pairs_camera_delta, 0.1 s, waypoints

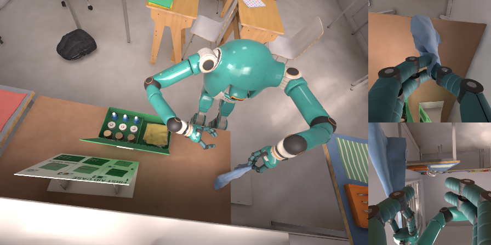R 153 92 889, 85 35 40, 15 -88 45, 42, tips 0 -30 145, 12 29 146, -12 29 146. L 318 197 789, -32 51 80, -5 84 -55, 0, tips 0 7 147, 12 -5 148, -12 -4 148. Base. Camera 1028, 18 -43 -89

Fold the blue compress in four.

R: position x=+0 y=+0 z=+0 rotation rx=+0.2 ry=-0.3 rz=+0.2 grip=-1 thumb thumb_x=+0 thumb_y=+0 thumb_z=+0 index index_x=+0 index_y=+0 index_z=+0 middle middle_x=+0 middle_y=-1 middle_z=+0 | L: position x=+19 y=-39 z=-14 rotation rx=+1.6 ry=+9.0 rz=-3.3 grip=+1 thumb thumb_x=+0 thumb_y=-11 thumb_z=-5 index index_x=+0 index_y=+9 index_z=-4 middle middle_x=+0 middle_y=+9 middle_z=-4 | base forward=+0 left=+0 turn_left=+0.0
